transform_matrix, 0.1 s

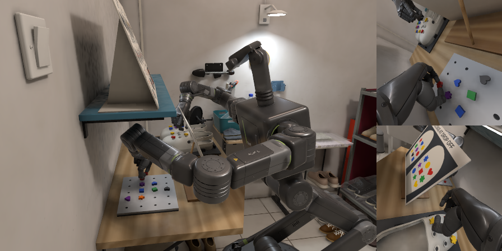R 353 -261 125, -4 12 -99, 62 78 7, 14, tips 17 26 107, 17 67 108, 7 43 74, -10 40 66, -22 39 60. L 556 -13 40, 16 -9 -98, 39 92 -2, 6, tips 18 -31 106, 18 -61 108, 6 -44 66, -10 -41 59, -22 -41 53. Base. Camera 569 913 514, -19 -94 -29, -98 20 -1
right matrix: -0.782 0.623 -0.036 0.353 0.616 0.779 0.117 -0.261 0.101 0.069 -0.992 0.125; gripper: 0.014; thumb: 0.017 0.026 0.107; index: 0.017 0.067 0.108; middle: 0.007 0.043 0.074; ring: -0.010 0.040 0.066; little: -0.022 0.039 0.060
left matrix: -0.905 0.393 0.163 0.556 0.383 0.919 -0.091 -0.013 -0.186 -0.020 -0.982 0.040; gripper: 0.006; thumb: 0.018 -0.031 0.106; index: 0.018 -0.061 0.108; middle: 0.006 -0.044 0.066; ring: -0.010 -0.041 0.059; little: -0.022 -0.041 0.053
base: 0.000 0.000 0.000

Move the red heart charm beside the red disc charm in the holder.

right matrix: -0.782 0.623 -0.035 0.353 0.616 0.780 0.115 -0.261 0.099 0.068 -0.993 0.125; little: -0.021 0.039 0.059
left matrix: -0.826 0.543 0.153 0.541 0.529 0.840 -0.121 -0.022 -0.194 -0.019 -0.981 0.041; gripper: 0.002; thumb: 0.018 -0.033 0.105; index: 0.019 -0.056 0.106; middle: 0.006 -0.044 0.067; little: -0.021 -0.041 0.053
